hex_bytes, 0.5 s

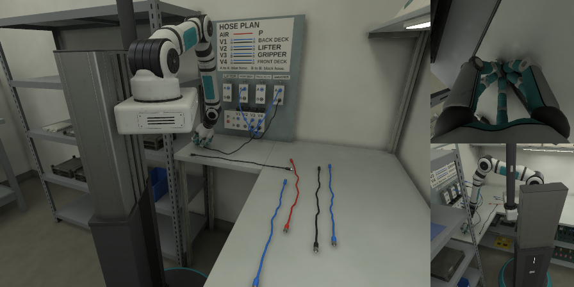R -104 511 1287, -36 85 39, 57 53 -63, 19, tips 0 -18 145, 16 -5 144, 10 14 144, -10 13 144, -17 -5 144. Base. Camera 530, -1 37 93, 100 2 0

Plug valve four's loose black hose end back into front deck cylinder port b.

7FE820803800800800E1A80080582280E7FC83580781182D7F381082E7F57FC834800800800
